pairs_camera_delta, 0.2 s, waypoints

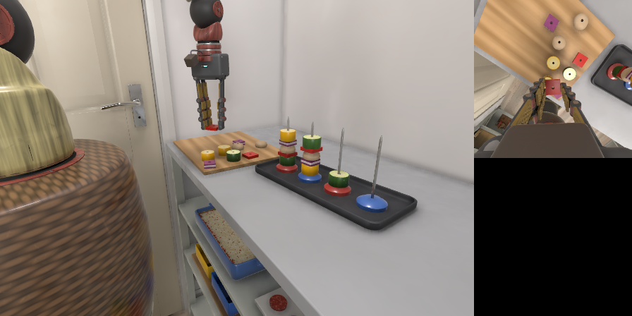R -66 -102 762, 3 94 35, 90 12 -41, 33. Camera 279, -3 -94 -33

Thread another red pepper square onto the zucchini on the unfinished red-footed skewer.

position x=+43 y=-15 z=-40 rotation rx=-0.3 ry=+5.2 rz=+1.5 grip=-2
